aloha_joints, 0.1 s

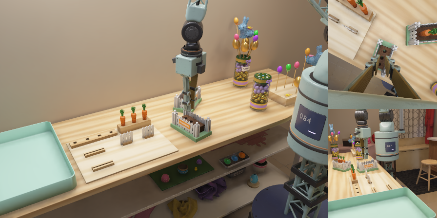R joints 38 42 130 -1 9 30, 486 -362 892, 0 0 -100, -92 -39 0, 21. Torso joints 203. Base. Camera 1193 645 1543, -43 -76 -48, -87 50 0
[0.670, 0.725, 2.262, -0.017, 0.153, 0.517, 0.12, 0.203, 0.000, 0.000, 0.000]

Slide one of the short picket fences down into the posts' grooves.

[0.645, 0.734, 2.203, -0.010, 0.198, 0.365, 0.12, 0.203, 0.000, 0.000, 0.000]
